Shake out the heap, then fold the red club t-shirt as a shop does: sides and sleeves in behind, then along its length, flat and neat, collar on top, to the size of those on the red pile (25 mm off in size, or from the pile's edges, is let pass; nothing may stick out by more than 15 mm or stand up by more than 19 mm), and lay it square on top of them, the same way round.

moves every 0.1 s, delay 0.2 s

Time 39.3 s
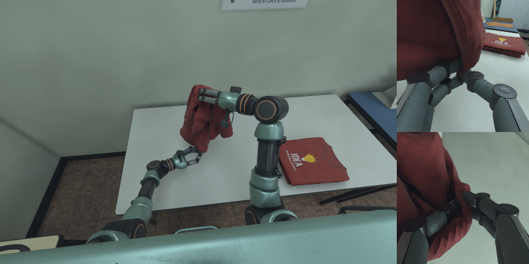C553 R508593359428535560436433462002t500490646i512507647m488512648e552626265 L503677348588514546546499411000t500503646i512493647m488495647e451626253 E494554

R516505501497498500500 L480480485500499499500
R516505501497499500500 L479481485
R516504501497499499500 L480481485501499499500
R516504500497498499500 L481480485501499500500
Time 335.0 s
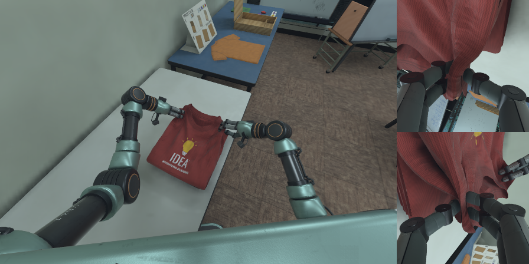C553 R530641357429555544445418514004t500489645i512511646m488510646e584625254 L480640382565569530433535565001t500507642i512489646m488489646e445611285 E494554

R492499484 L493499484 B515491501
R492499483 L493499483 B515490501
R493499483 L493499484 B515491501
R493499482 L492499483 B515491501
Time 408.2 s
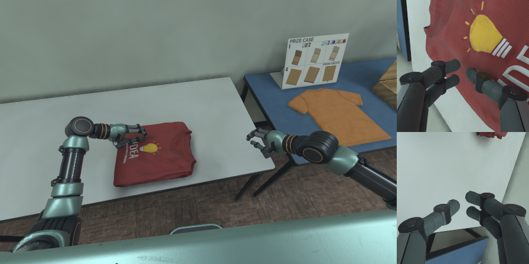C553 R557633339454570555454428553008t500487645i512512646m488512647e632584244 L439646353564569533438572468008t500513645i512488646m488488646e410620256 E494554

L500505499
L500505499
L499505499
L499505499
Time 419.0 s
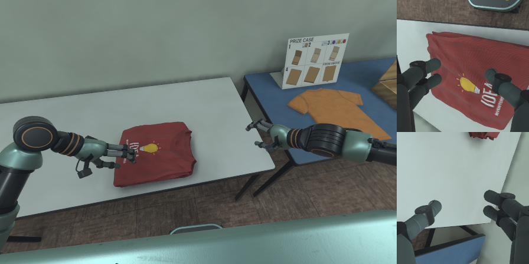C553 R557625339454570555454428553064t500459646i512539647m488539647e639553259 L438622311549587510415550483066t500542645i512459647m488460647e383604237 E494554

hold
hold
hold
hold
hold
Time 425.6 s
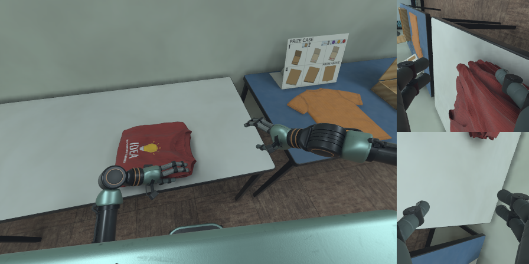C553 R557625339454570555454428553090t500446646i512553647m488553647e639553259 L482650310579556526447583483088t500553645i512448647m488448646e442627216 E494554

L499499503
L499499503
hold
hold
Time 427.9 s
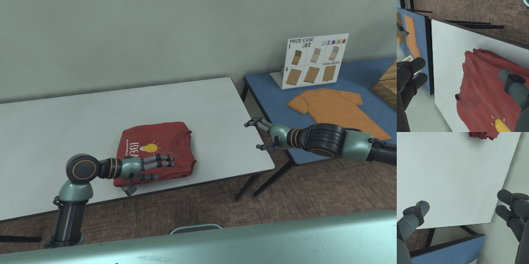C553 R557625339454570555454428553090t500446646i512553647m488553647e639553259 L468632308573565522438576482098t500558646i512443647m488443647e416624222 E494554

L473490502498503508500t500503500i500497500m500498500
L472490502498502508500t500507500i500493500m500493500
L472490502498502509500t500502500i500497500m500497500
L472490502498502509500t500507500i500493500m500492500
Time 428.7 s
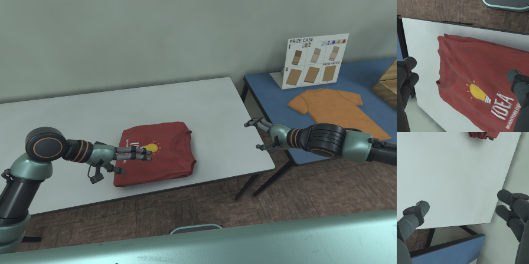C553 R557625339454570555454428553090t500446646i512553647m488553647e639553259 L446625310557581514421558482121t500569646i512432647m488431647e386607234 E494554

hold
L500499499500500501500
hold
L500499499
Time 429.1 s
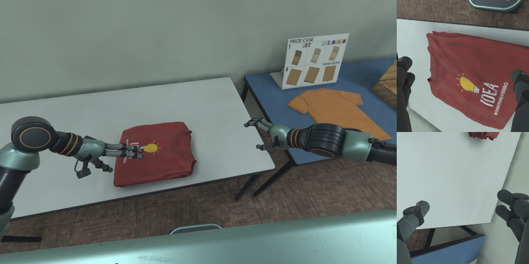C553 R557625339454570555454428553090t500446646i512553647m488553647e639553259 L438622311550586510416551483126t500575646i512426647m488426647e381602237 E494554

hold
hold
hold
hold
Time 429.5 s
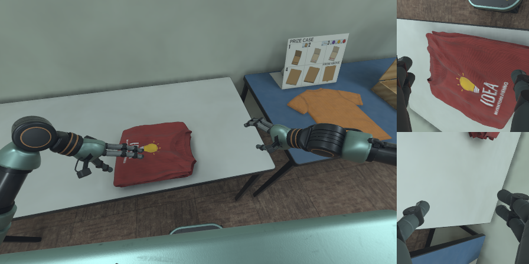C553 R557625339454570555454428553090t500446646i512553647m488553647e639553259 L438622311549587510415550483126t500575646i512426647m488426647e382603237 E494554

L500500498
L501500498
hold
hold
hold
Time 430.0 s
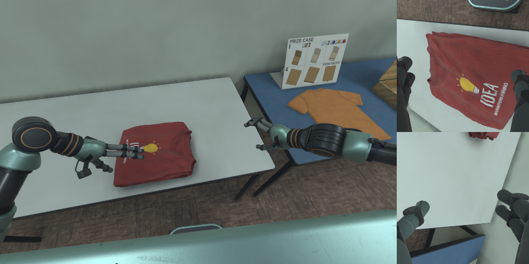C553 R557625339454570555454428553090t500446646i512553647m488553647e639553259 L438622311549587510415550483126t500575646i512426647m488426647e382603237 E494554

R502500501501502499500t500496500i500505500m500505500e499534482
R498501499e493569468
R490501496500499501500t500493500i500507500m500507500e484580467
R488501495t500493500i500507500m500507500e480566479
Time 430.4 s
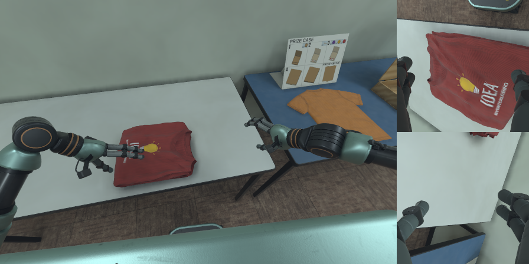C553 R557625339455570556455429553094t500444646i512555647m488555647e639557256 L438622310549587510415550483126t500575646i512426647m488426647e382603237 E494554

R489502497t500494500i500506500
R490503499t500491500i500509500m500509500 L499500500
R491503499t500495500i500505500m500505500
R492502498t500491500i500510500m500510500
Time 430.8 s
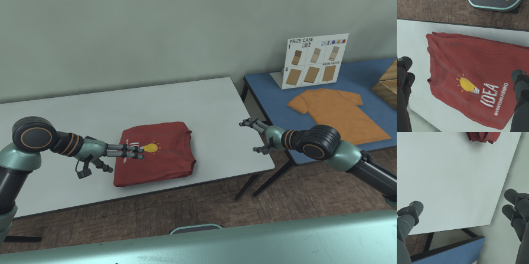C553 R552626338454570555454428553109t500436646i512563647m488563647e632585246 L438622311549587510415550483126t500575646i512426647m488426647e382603237 E494554

R493501497
Rt500494500
Rm500501500
hold
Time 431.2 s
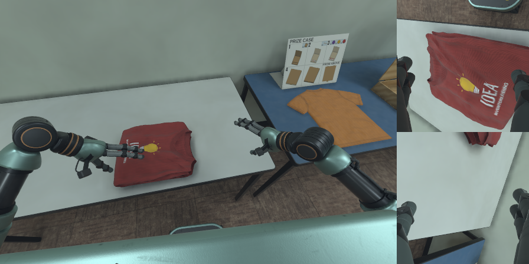C553 R549627338454570555455428553126t500426646i512574647m488574647e624598243 L438622311549587510415550483126t500575646i512426647m488426647e382603237 E494554

hold
B496500500
B485500500
B469500500
R501497495 B454500500
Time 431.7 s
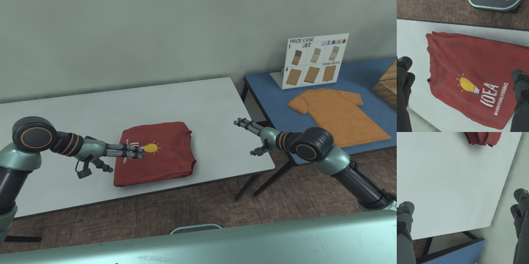C553 R549627338454570555454428553126t500424646i512574647m488574647e623599242 L438622311549587510415550483126t500575646i512426647m488426647e382603237 E494554

B444500500
B441500500
R501499499500500500500 B446500500
B455500500
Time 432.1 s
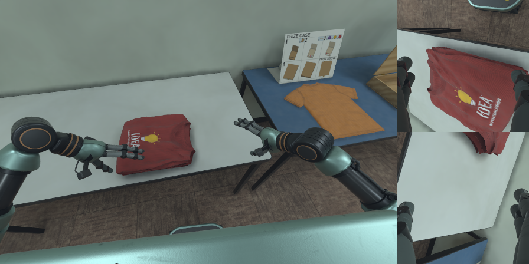C553 R549627337454570555454429553126t500425646i512574647m488574647e624598237 L438622309549587510415550483126t500575646i512426647m488426647e382602231 E494554

B468500500
B484500500
R500500502
hold
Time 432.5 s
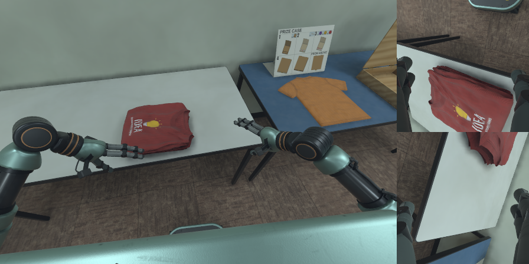C553 R549627339454570555454428553126t500425646i512574647m488574647e623600244 L438622311549587510415550483126t500575646i512426647m488426647e382603239 E494554

hold
hold
R500498496
hold
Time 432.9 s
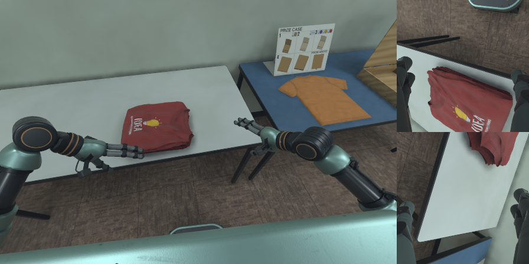C553 R549627338454570555454429553126t500425646i512574647m488574647e623599242 L438622310549587510415550483126t500575646i512426647m488426647e382603236 E494554

hold
hold
hold
hold
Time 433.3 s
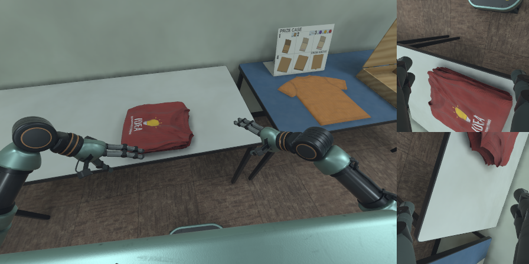C553 R549627338454570555454428553126t500425646i512574647m488574647e623599243 L438622311549587510415550483126t500575646i512426647m488426647e382603238 E494554

hold
hold
hold
hold
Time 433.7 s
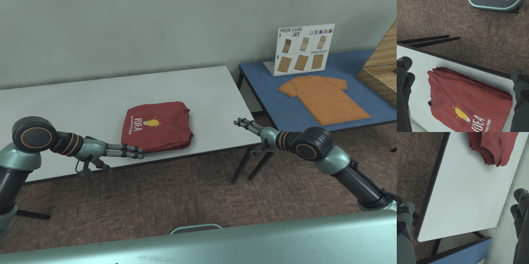C553 R549627338454570555454429553126t500425646i512574647m488574647e623599243 L438622311549587510415550483126t500575646i512426647m488426647e382603237 E494554

hold
hold
hold
hold
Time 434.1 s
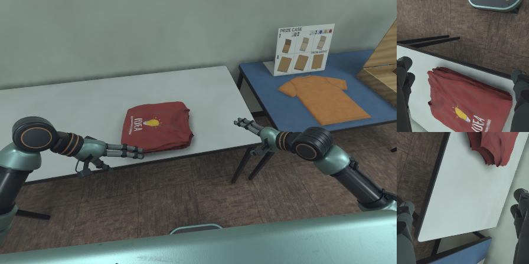C553 R549627338454570555454429553126t500425646i512574647m488574647e623599243 L438622311549587510415550483126t500575646i512426647m488426647e382603237 E494554

hold
hold
hold
hold
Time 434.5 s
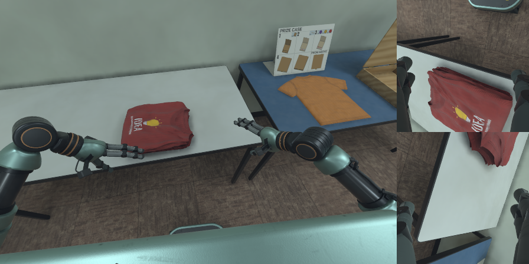C553 R549627338454570555454428553126t500425646i512574647m488574647e623599243 L438622311549587510415550483126t500575646i512426647m488426647e382603237 E494554

done
